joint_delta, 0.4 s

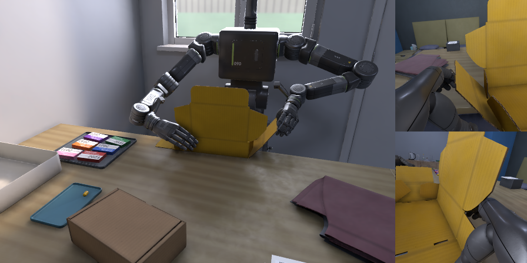R joints 56 26 -41 42 115 -77 -55, 568 -149 838, -28 60 -75, 58 73 37, 96, tips 10 -27 116, 21 104 125, 4 104 125, -12 104 122, -28 103 103. L joints 51 68 -83 133 -14 -50 125, 433 170 878, 42 -51 -75, -91 -25 -33, 83, tips 15 2 124, 21 -96 125, 4 -96 126, -12 -97 121, -28 -96 107. Torso joints 275. Base. Camera 1518 175 1321, -88 -26 -40, -28 96 0

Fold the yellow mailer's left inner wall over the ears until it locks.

R491484517460516485432498t483529505i500500500m500500500r500500500l500500500 L498499500501502494502499t500500500m500500500r500500500l500498500 B500500500
